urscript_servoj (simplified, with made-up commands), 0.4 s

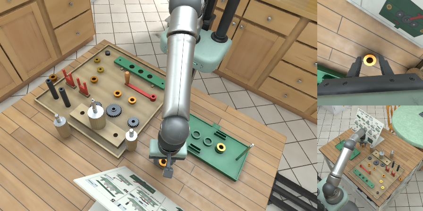R joints -16 58 14 65 -14 59 -2, 651 261 23, 0 -1 -100, 54 -84 0, 44. Torso joints 536. Base. Camera 924 331 718, -54 -25 -81, -54 84 10
servoj([-0.2788, 1.0044, 0.2447, 1.1317, -0.2450, 1.0355, -0.0305])
rq_move(154)
set_torso([0.536])
set_base([0.000, 0.000, 0.0000])

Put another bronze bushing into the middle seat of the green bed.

servoj([-0.2741, 1.0060, 0.2488, 1.1293, -0.2398, 1.0381, -0.0361])
rq_move(247)
